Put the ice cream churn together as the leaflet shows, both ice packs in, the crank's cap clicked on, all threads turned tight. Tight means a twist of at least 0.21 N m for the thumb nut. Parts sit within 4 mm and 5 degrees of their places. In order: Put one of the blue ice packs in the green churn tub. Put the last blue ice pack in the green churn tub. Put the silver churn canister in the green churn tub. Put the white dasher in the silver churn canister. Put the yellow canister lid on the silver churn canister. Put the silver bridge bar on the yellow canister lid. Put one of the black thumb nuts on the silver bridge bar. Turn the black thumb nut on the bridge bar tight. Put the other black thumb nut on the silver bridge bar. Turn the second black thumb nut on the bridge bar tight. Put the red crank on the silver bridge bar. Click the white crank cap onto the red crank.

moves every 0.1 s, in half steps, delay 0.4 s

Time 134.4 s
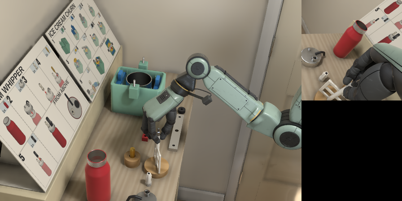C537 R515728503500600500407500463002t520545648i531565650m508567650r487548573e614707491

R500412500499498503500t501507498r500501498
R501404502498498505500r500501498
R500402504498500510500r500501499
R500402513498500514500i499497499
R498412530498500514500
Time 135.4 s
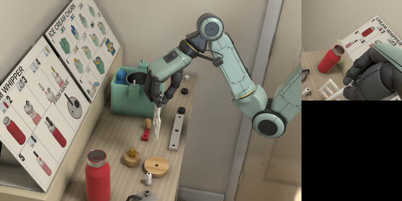C537 R514689508488599499408488463001t520545648i530565650m508566649r486551568e596701503

R481498598
R480500600502498499500
R479500599501498497500
R478498601503496496500
R480498600503496496500
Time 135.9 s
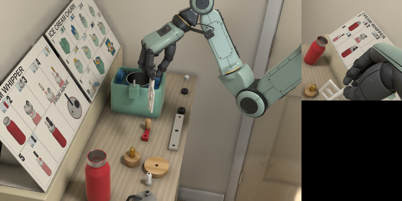C537 R509685535489599499409489460001t520545648i530565650m508566649r486551568e587693519

R479500599501496497500
R480502596500494496500
R481506593500494496500
R481516589501496497500
R484532578501496497500
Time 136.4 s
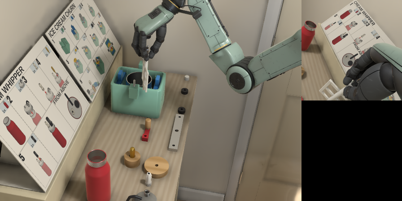C537 R504685563492600498410492457001t520545648i530565650m508566649r486551568e581681535

R488544563502496499500
R492546536
R497538515
R499522503503500501500
Rt500505499
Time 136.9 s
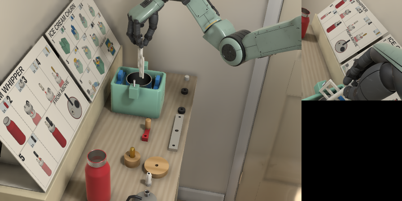C537 R499691587497600496412495452001t520545648i530565650m508566649r486551568e577666548

Rt500504499i500498499m500498499
Rr500500501
R499502498
R499508498m500497499
R500514500
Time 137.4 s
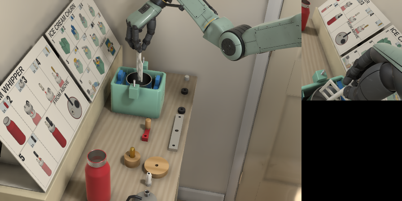C537 R498697590496600497413495451001t520545648i530565650m508566649r486551568e577667549

R500516500
R500518500
R500518500
R500522500500498500500
R500536500500496500500
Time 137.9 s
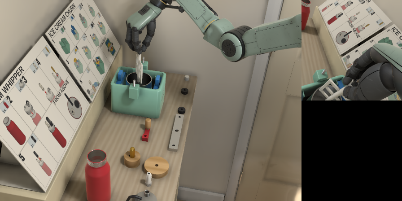C537 R498700590496600497413495451002t520545648i531565649m508566650r486551569e577667548

R500548500500492500500
R497556499502490499500
R497556499502492499500t500505498i499497499
R500552500500494500500t501506498m500496498
R500542500t501507498i499496499r500500499
